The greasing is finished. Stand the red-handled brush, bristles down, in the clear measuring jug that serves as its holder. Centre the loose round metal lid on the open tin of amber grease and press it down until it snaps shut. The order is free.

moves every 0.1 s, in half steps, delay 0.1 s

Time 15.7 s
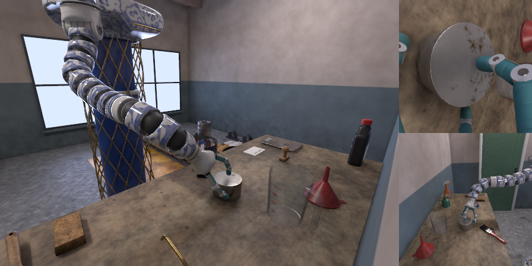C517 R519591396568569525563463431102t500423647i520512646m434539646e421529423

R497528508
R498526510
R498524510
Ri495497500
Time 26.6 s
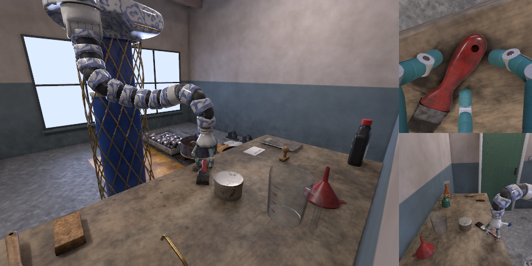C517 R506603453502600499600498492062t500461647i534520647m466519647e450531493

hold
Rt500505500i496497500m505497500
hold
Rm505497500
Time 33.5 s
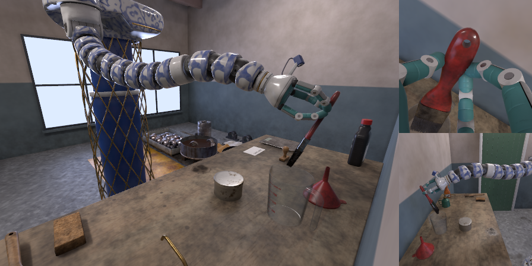C517 R573522360578538449443508418017t500466646i506504644m494504644e462501434

hold
Rt500521492
Rt500523491
hold
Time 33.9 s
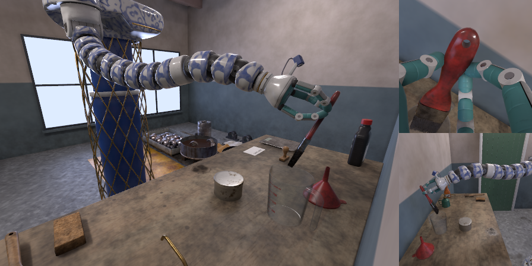C517 R573522359578537449443508419017t500465646i507504644m494504644e462501434

R505498508t500521492
Rt500520493
hold
hold
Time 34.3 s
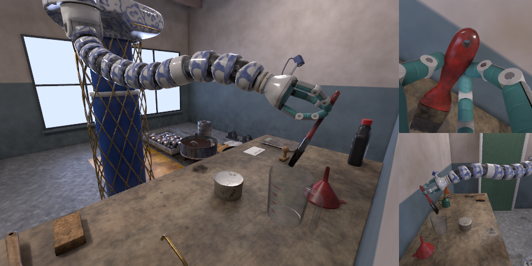C517 R574522360578537449443508419017t500465646i507504644m494504644e462501434

R504500506
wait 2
R502502505
R502508505e499480472
R502522505e499494472
R502538505e499510472
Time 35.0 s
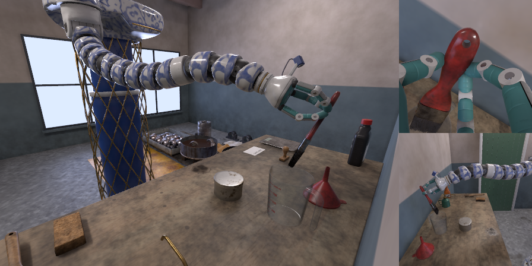C517 R574522360578537449442508419017t500465646i507504644m494504644e463501434

R504552508e503528475
R504566506e503538475
R502576505e503544475
R502574505e502544477
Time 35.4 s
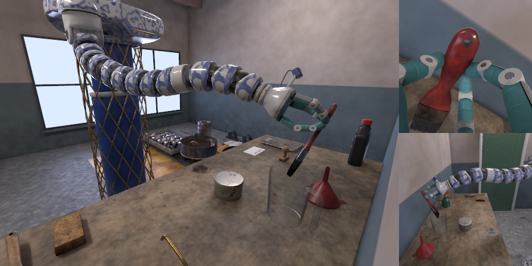C517 R574531360578537449443508419017t500465646i507504644m494504644e462508434

R502570505t500523491i495488494m507486492e502544477
R502564505t500524491i494488494m509485491e502540477
R502564505i493487493m510485490e504540478
R504560506i492486492m511484489e504536478
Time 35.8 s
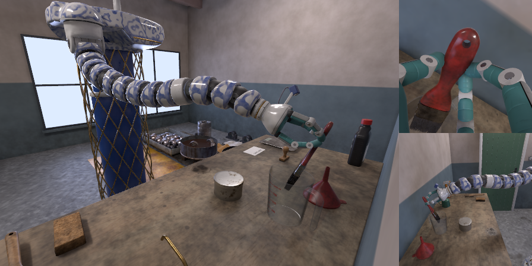C517 R574542360578537449443508419017t500465646i507504644m494504644e462518434

R504560506t500525490i491486491e504538478
R504560506e504538478
R502564507i492486492e502540477
R502562505e502540477
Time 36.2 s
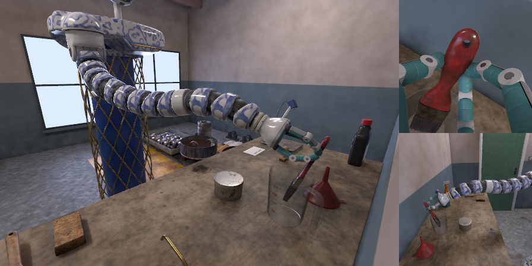C517 R574552360578537449443508419017t500465646i506504644m494503644e462528434

R502562505e502540477
R502558505e502538477
R502548505e502534477
R502534505i493485493e504518478
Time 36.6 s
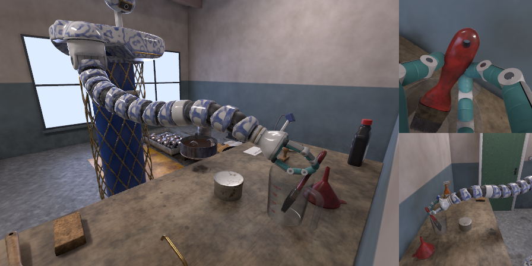C517 R574562360578537449443508418017t500465646i506504644m494503644e462540433

Re503502480
Ri494485493m510483490
hold
hold
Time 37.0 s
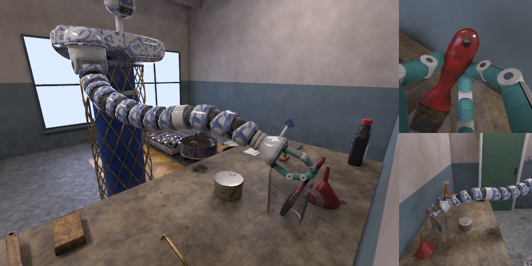C517 R574564360578537449443508419017t500465646i506503644m494503645e462543433

Rt500517494i494493495m508492493
Rt500504499i499498499m501497499
Rt500498500i501501500m498501500
Rt500496500i503501500m497501500
Rt500494500i508504500m492504500
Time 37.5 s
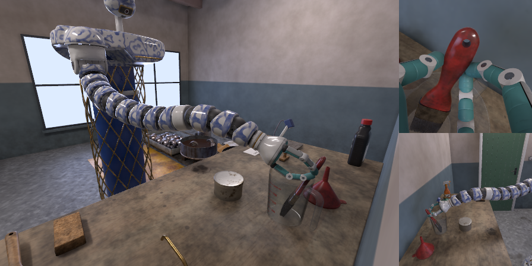C517 R574564360578537449443508419020t500463646i507505645m493505645e462543433

Rt500482500i529516501m471516500
Rt500485500m472516501
Rt500494500i520511501m479512501
Rt500504501
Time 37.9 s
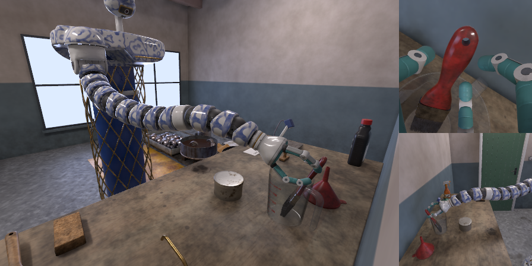C517 R574564360578537449443508418060t500449646i527516646m473515646e462543433

Rt500509501m496502501
Rt500509501i501501501
Rt500506500
hold
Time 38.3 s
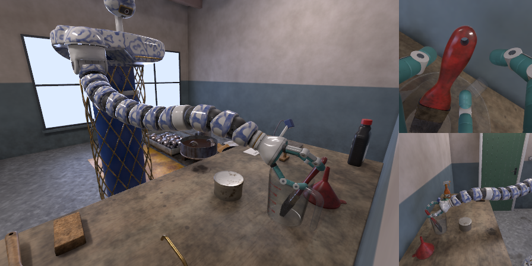C517 R574564360578537449443508419069t500455647i535520646m464520646e462543434

hold
R500494506
R488478515
R474460525
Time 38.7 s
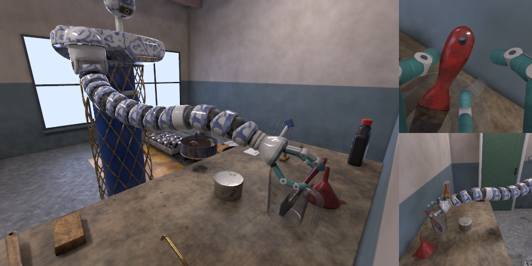C517 R574564360578537449443508419068t500458647i536521647m463521647e462543434

R459440532m501500500
R447434536
R441418538501500498500
R439416544
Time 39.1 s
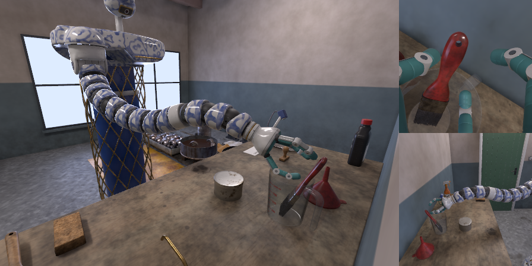C517 R567555364578537449443508418067t500458647i536521647m464521647e458547439

R440420542
R448428537
R465452528
hold
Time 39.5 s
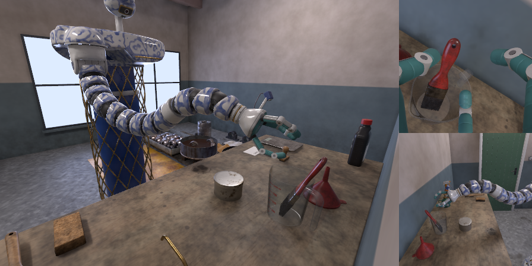C517 R559544370578537450443509418067t500458647i536521647m464521647e456548443

hold
R498496506
hold
hold
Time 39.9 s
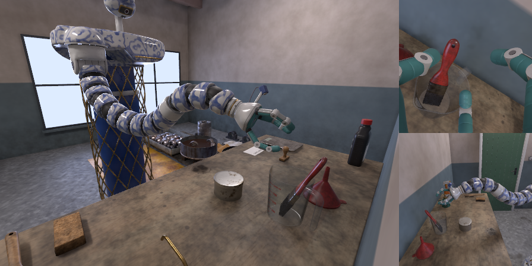C517 R556541371578537450443509418067t500458647i536521647m464521647e456548445

hold
hold
R501498503
R499498502
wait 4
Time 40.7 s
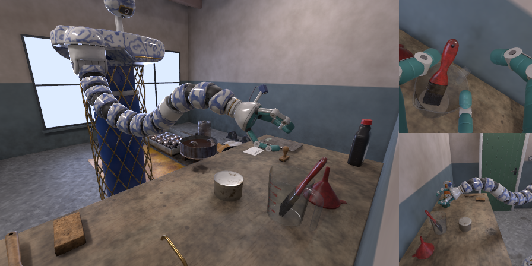C517 R556541371578537450443509418067t500458647i536521647m464521647e456547445

hold
hold
hold
hold
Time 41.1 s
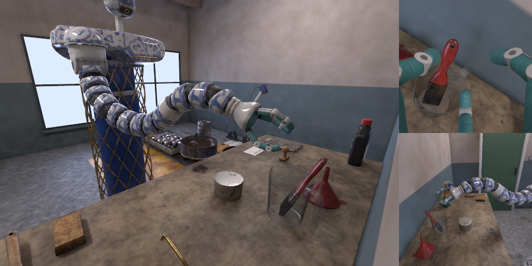C517 R556541371578537450443509418067t500458647i536521647m464521647e456547445

hold
hold
hold
hold
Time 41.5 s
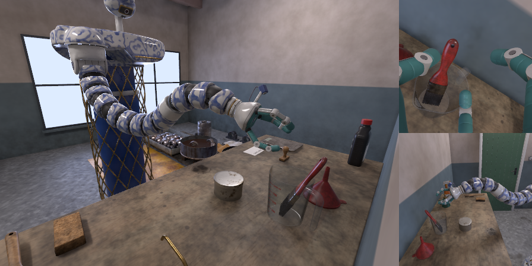C517 R556541371578537450443509418067t500458647i536521647m464521647e456547445

done
